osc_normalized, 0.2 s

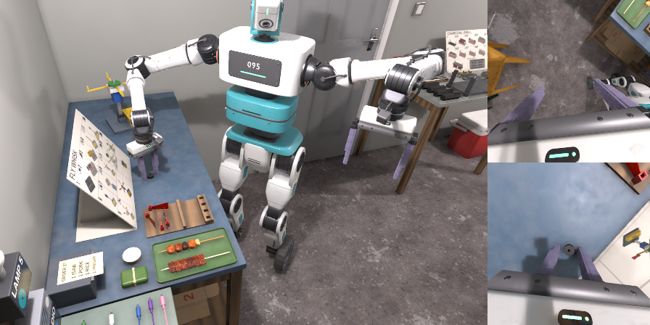R 408 -313 14, 0 0 -100, 95 -30 0, 44. L 351 472 325, 0 0 -100, 0 -100 0, 128. Base. Camera 1170 453 871, -72 -33 -60, -45 89 5

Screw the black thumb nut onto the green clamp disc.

[0.000, 0.000, 0.000, 0.000, 0.000, 0.000, 0.93, 0.000, 0.000, 0.000, 0.000, 0.000, 0.000, -1.00, 0.000, 0.000, 0.000]
